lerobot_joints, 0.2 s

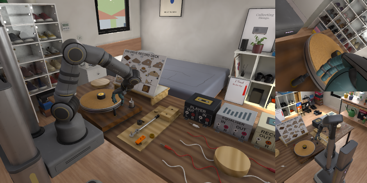R joints 48 11 26 118 31 75 -133, 351 -26 924, 1 4 -100, -13 99 4, 38, tips 13 14 104, 18 65 105, 3 65 105. Torso joints 499. Base. Camera -203 -683 1417, 66 60 -44, 66 -75 -2
{"j1.pos": 47.9, "j2.pos": 10.9, "j3.pos": 25.9, "j4.pos": 118.2, "j5.pos": 30.7, "j6.pos": 74.7, "j7.pos": -133.5, "grip.pos": 47, "thumb_x.pos": 12.9, "thumb_y.pos": 14.3, "thumb_z.pos": 104.3, "index_x.pos": 18.1, "index_y.pos": 64.8, "index_z.pos": 105.2, "middle_x.pos": 3.1, "middle_y.pos": 64.8, "middle_z.pos": 105.0, "t1.pos": 499.4, "forward.pos": 0.0, "left.pos": 0.0, "turn_left.pos": 0.0}

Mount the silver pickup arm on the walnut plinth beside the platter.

{"j1.pos": 49.9, "j2.pos": 10.8, "j3.pos": 22.7, "j4.pos": 118.8, "j5.pos": 38.0, "j6.pos": 65.9, "j7.pos": -124.0, "grip.pos": 47, "thumb_x.pos": 13.1, "thumb_y.pos": 13.9, "thumb_z.pos": 104.3, "index_x.pos": 18.2, "index_y.pos": 64.2, "index_z.pos": 105.7, "middle_x.pos": 3.4, "middle_y.pos": 65.8, "middle_z.pos": 105.2, "t1.pos": 499.4, "forward.pos": -0.1, "left.pos": 0.1, "turn_left.pos": 0.0}
